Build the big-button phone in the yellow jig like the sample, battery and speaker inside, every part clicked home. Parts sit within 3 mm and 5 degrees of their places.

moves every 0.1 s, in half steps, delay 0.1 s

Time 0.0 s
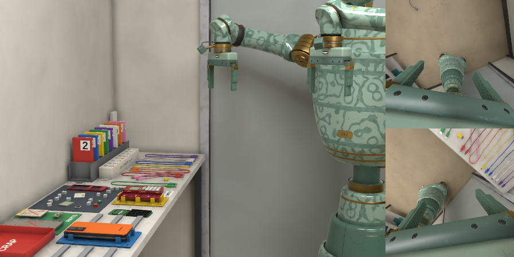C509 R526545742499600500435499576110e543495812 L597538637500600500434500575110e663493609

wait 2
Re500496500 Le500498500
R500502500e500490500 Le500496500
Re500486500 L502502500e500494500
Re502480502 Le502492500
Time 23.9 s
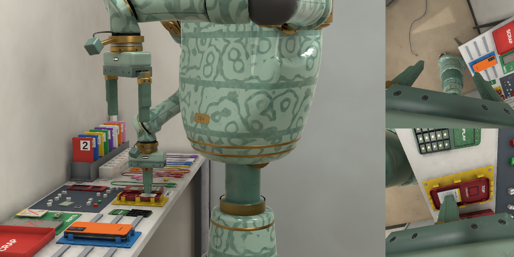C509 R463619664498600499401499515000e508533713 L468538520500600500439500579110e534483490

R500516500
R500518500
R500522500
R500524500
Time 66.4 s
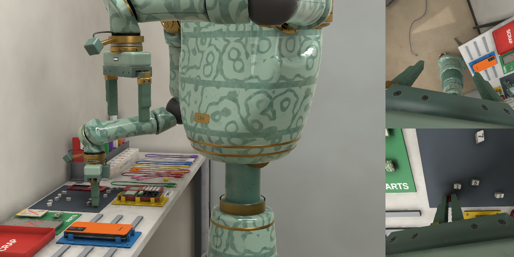C509 R424623650498600500495500600009e489555682 L468538520500600500439500579110e534483490

R502472500
R510458504502490500500
R522454512502474500500
R541462523500452498500
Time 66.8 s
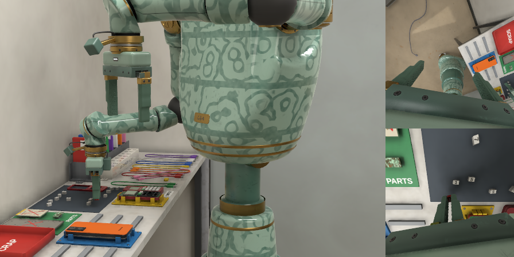C509 R426615652497600500487499599009e492554686 L468538520500600500439500579110e534483490

R558476532500434498500
R569488536500424498500
R573496536500420500500
R573500536500418500500e528442576
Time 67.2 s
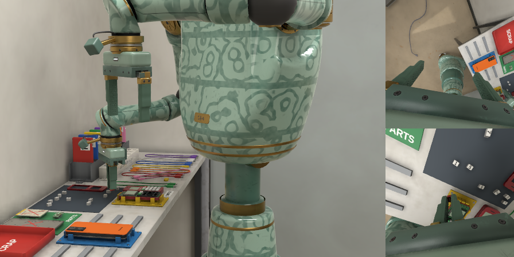C509 R438612658498600500444499583009e497548698 L468538520500600500439500579110e534483490

R571500536500418498500e523440569
R569502536500420498500
R563506533500426498500
R546510526500446500500
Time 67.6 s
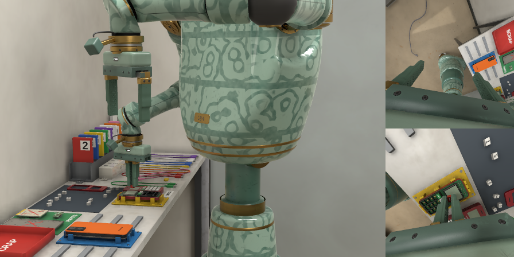C509 R455613666498600500405499531009e502531716 L468538520500600500439500579110e534483490

R530512517500466500500
R515508509500484500500
hold
R500500500500500500500
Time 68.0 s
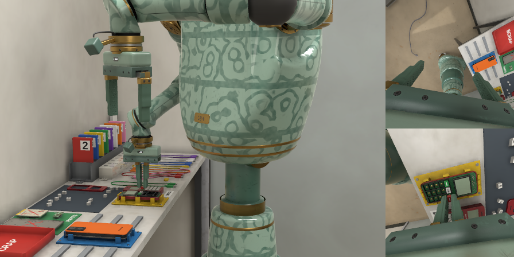C509 R459615668498600499401499515009e502528719 L468538520500600500439500579110e534483490

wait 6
R498506500498500500500
R500512502496500499500
R500514502
R500514500
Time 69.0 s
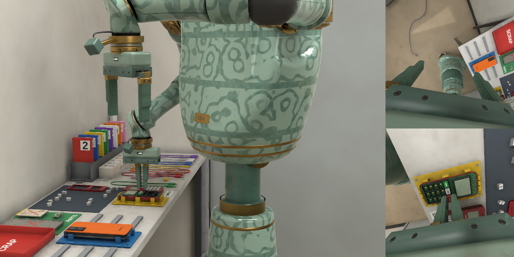C509 R459616668499600498401499515009e501528718 L468538520500600500439500579110e534483490

R500510498
hold
hold
R500506500498500500510
